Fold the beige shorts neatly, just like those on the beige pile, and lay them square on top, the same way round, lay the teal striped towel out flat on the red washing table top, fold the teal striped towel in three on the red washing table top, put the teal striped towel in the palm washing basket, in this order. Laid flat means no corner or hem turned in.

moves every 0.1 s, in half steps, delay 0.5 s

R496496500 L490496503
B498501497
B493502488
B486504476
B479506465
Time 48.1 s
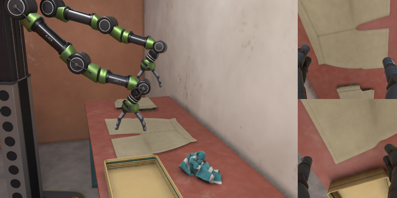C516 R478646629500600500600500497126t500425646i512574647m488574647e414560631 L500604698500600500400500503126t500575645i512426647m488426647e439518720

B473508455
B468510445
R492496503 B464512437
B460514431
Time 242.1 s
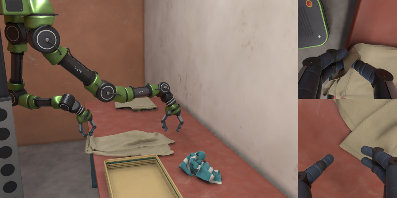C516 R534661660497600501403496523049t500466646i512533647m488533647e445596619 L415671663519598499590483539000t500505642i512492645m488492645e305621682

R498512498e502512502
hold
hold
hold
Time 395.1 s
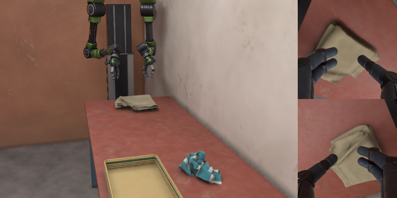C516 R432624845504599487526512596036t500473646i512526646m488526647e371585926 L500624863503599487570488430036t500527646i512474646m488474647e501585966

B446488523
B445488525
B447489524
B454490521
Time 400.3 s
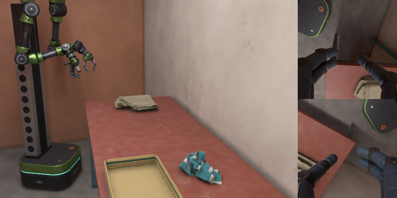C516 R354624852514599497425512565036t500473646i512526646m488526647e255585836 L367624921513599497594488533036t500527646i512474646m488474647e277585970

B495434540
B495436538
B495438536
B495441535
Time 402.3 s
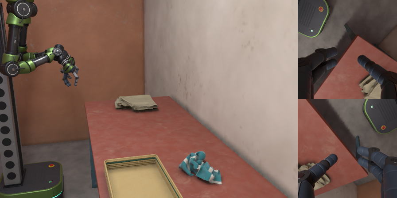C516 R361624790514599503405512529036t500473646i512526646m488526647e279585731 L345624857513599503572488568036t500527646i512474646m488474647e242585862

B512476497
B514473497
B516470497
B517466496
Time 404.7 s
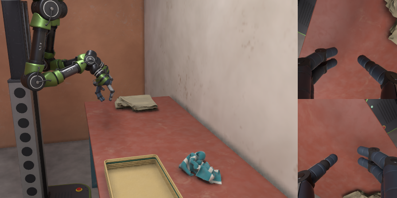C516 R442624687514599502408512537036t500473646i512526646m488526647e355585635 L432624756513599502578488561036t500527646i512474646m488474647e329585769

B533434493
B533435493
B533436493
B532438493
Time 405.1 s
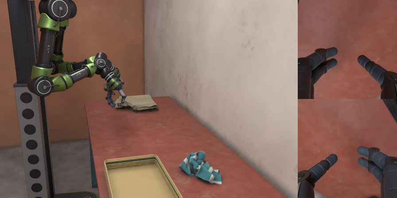C516 R459624661514599502409512539036t500473646i512526646m488526647e369585615 L451624731514599502579488560036t500527646i512474646m488474647e346585750

B531439493
B531440493
B530441493
B529444494
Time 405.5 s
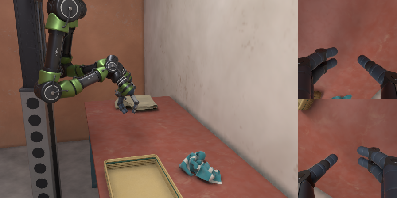C516 R478625633514599502410512541036t500473646i512526646m488526647e387585589 L471624702514599501581488558036t500527646i512474646m488474647e367585724

B528446494
B527448494
B525451494
B524454495
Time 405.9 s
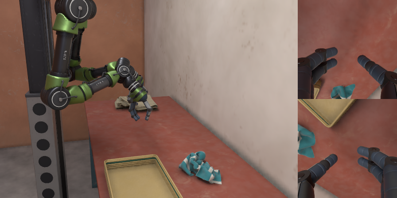C516 R495624606514599501411512543036t500473646i512526646m488526647e403585564 L490624676514599501582488556036t500527646i512474646m488474647e386585699

B523456495
B521458496
B519462496
B518465496
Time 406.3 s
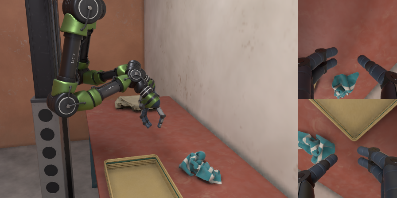C516 R511625579514599501412512545036t500473646i512526646m488526647e420585536 L507624649513599501583488555036t500527646i512474646m488474647e406585672

B517469496
B515472497
B512475497
B510479498
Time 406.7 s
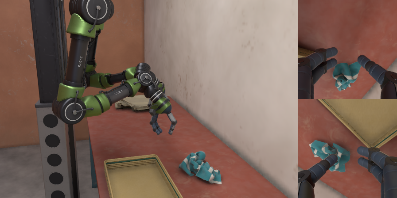C516 R522625561514599501412512546036t500473646i512526646m488526647e430585519 L519624630513599501584488553036t500527646i512474646m488474647e418585654

B509483498
B508486498
B505489499
B503494500
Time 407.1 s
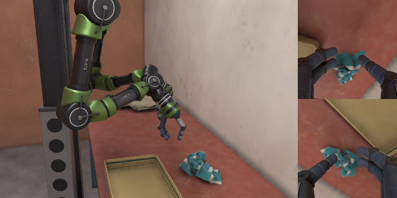C516 R529625549514599501413512547036t500473646i512526646m488526647e436585509 L526624619513599501584488553036t500527646i512474646m488474647e425585645

B502498500
hold
hold
hold
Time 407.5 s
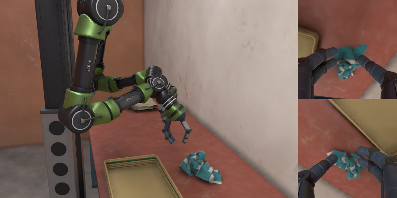C516 R533625541514599501413512548036t500473646i512526646m488526647e441585500 L531624611514599500585488552036t500527646i512474646m488474647e431585636

hold
hold
L502502500500496500500t500502500i500498500m500498500
L506506501500490500500
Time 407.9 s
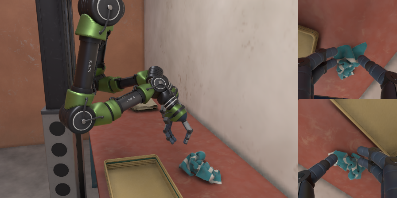C516 R534624541514599501413512548036t500473646i512526646m488526647e441585500 L532624610514599500584488552036t500527646i512474646m488474647e431585636

L508510503498486500500
L510512503498482500500
L514512502498480500500
L516516502498478500500
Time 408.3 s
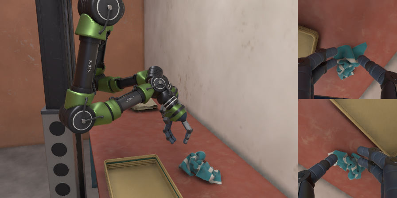C516 R534624541514599501413512548036t500473646i512526646m488526647e441585500 L532624610514599500584488553036t500528646i512474646m488474647e432586636

L517518504498478500500
L519520504498476500500
L519522504498474500500
L521526504498472500500
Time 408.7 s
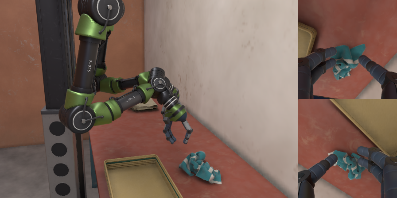C516 R534624541514599501413512548036t500473646i512526646m488526647e441585500 L534627611513599501578489561040t500529646i512472646m488472647e435586634

L523530503498470500500
L525532503496468500500
L525532503496468500500
L527534503498468500500
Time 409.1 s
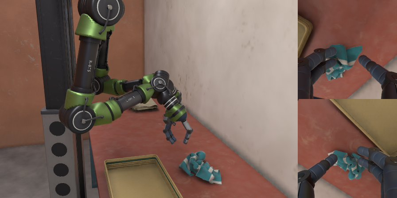C516 R534624541514599501413512548036t500473646i512526646m488526647e441585500 L537630612513599501568490572040t500529646i512472646m488472647e439588632

L527538503498468500500
L527540503498466500500
L528540503496466500500
L528540503496466500500
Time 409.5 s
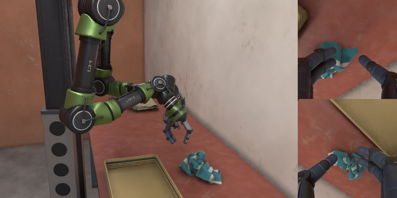C516 R534624541514599501413512548036t500473646i512526646m488526647e441585500 L541635612512599501555492583040t500529646i512472646m488472647e444588630

L528542503496466500500
L528544503498466500500
L530544501498466500500
L530544501496466500500
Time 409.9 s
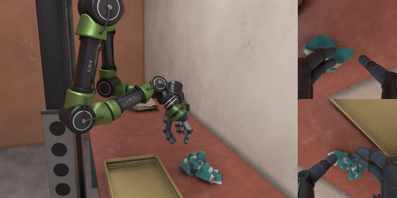C516 R534624541514599501413512548036t500473646i512526646m488526647e441585500 L546642613512599502537493593040t500529646i512472646m488472647e452589626

L530542501496468502500
L530542503494470505500
L532544500495472507500
L534546498493472507500
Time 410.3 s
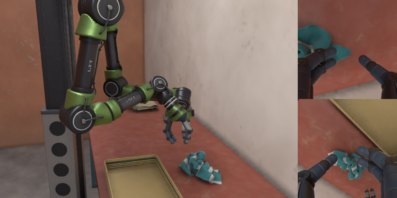C516 R534625541514599501413512548036t500473646i512526646m488526647e441585500 L552650613511599503516496599040t500529646i512472646m488472647e460589623

L534544496493474507500
L532544496493474507500
L524542497495476507500
L518540496495478507500
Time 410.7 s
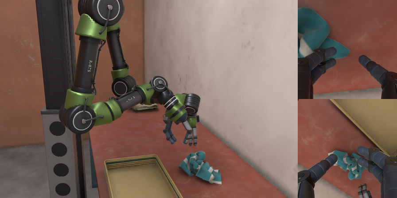C516 R534625541514599501413512548036t500473646i512526646m488526647e441585500 L558659613508600502496498600040t500529646i512472646m488472647e471587620

L510538497496486504500
L506536497498492502500
L502534498
L500528498
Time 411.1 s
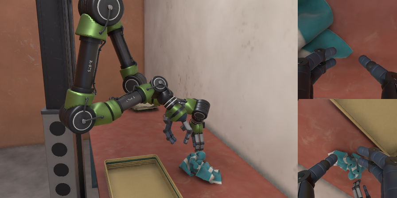C516 R534625541514599501413512548036t500473646i512526646m488526647e441585500 L564668613503600498478502598040t500529646i512472646m488472647e488583617

L500518498
L498508500
hold
hold
